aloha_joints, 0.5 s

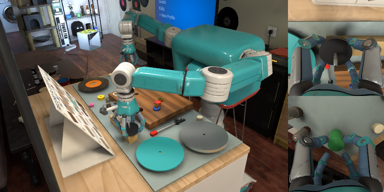R joints 88 99 -65 135 -70 88 -28, 331 -340 83, 1 0 -100, -9 -100 0, 44, tips 0 -29 123, 29 0 123, 0 29 123, -29 0 123. L joints 98 38 -72 62 -86 95 0, 597 157 60, 1 0 -100, 71 -71 1, 62, tips 0 37 123, 38 0 123, 0 -38 123, -37 0 123. Torso joints 274. Base. Camera 883 797 584, -42 -76 -49, -86 52 -6
[1.709, 0.657, -1.250, 1.085, -1.497, 1.657, 0.001, 0.49, 0.000, 0.037, 0.123, 0.038, 0.000, 0.123, 0.000, -0.038, 0.123, -0.037, 0.000, 0.123, 1.542, 1.735, -1.140, 2.360, -1.221, 1.534, -0.487, 0.35, 0.000, -0.029, 0.123, 0.029, 0.000, 0.123, 0.000, 0.029, 0.123, -0.029, 0.000, 0.123, 0.274, 0.000, 0.000, 0.000]

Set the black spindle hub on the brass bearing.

[1.846, 0.666, -1.206, 1.040, -1.424, 1.799, 0.043, 0.37, 0.000, 0.019, 0.117, 0.012, 0.000, 0.115, 0.000, -0.012, 0.115, -0.012, 0.000, 0.114, 1.542, 1.735, -1.140, 2.360, -1.221, 1.534, -0.487, 0.35, 0.000, -0.029, 0.123, 0.029, 0.000, 0.123, 0.000, 0.029, 0.123, -0.029, 0.000, 0.123, 0.274, 0.000, 0.000, 0.000]
